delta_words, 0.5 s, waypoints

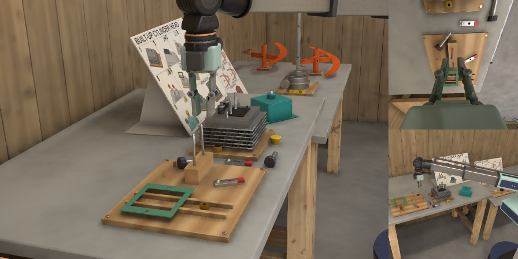R 6 307 1051, 0 100 0, 94 0 -34, 19. Base. Camera 446, -1 32 95, 100 4 0

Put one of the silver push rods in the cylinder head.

R left 3 down 33 near 1 close 1 B500500500
